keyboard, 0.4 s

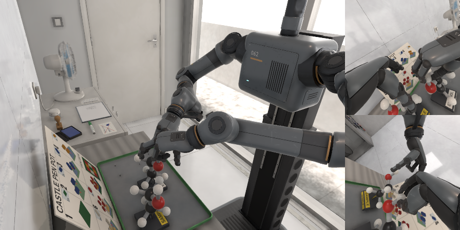R -30 469 617, -38 86 -35, -17 -43 -88, 17, tips 15 32 123, 25 64 124, 6 66 125, -14 43 56. L -27 434 541, -30 93 20, 95 30 -1, 94, tips 17 9 123, 28 -100 125, 6 -102 125, -13 -40 67. Base. Camera 1481, 1 47 88, 100 -2 0

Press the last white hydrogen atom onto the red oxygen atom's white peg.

R> x5 thumb -8 -46 28 index 2 26 12 middle 0 26 12
